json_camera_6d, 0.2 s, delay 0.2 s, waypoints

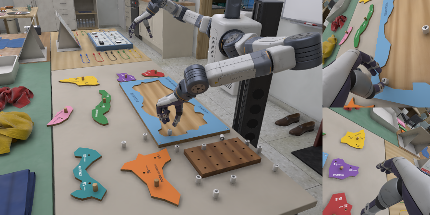R -118 -416 1509, -1 89 46, -100 0 -2, 96, tips 15 -12 123, 21 106 124, 4 106 125, -13 107 122, -28 104 102. L 34 51 956, -1 89 46, 78 30 -56, 22, tips 15 -28 124, 24 -65 125, 6 -66 125, -10 -40 66, -21 -39 60. Base. Camera 549, 1 -89 -46
{"right": {"position": [-0.118, -0.416, 1.509], "rotation": [0.016, 0.456, -0.890, -1.000, -0.002, -0.020], "gripper": 0.096, "thumb": [0.015, -0.012, 0.123], "index": [0.021, 0.106, 0.124], "middle": [0.004, 0.106, 0.125], "ring": [-0.013, 0.107, 0.122], "little": [-0.028, 0.104, 0.102]}, "left": {"position": [0.034, 0.051, 0.956], "rotation": [0.631, -0.349, 0.693, 0.776, 0.296, -0.557], "gripper": 0.022, "thumb": [0.015, -0.028, 0.124], "index": [0.024, -0.065, 0.125], "middle": [0.006, -0.066, 0.125], "ring": [-0.010, -0.040, 0.066], "little": [-0.021, -0.039, 0.060]}, "base": [0.000, 0.000, 0.000]}

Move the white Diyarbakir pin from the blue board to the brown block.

{"right": {"position": [-0.119, -0.416, 1.508], "rotation": [0.016, 0.456, -0.890, -1.000, -0.002, -0.019], "gripper": 0.096, "thumb": [0.015, -0.012, 0.123], "index": [0.021, 0.106, 0.124], "middle": [0.004, 0.106, 0.125], "ring": [-0.013, 0.107, 0.122], "little": [-0.028, 0.104, 0.102]}, "left": {"position": [0.033, 0.080, 0.968], "rotation": [0.636, -0.346, 0.690, 0.772, 0.301, -0.560], "gripper": 0.014, "thumb": [0.015, -0.032, 0.124], "index": [0.024, -0.061, 0.125], "middle": [0.006, -0.062, 0.125], "ring": [-0.010, -0.040, 0.065], "little": [-0.021, -0.039, 0.060]}, "base": [0.000, 0.000, 0.000]}
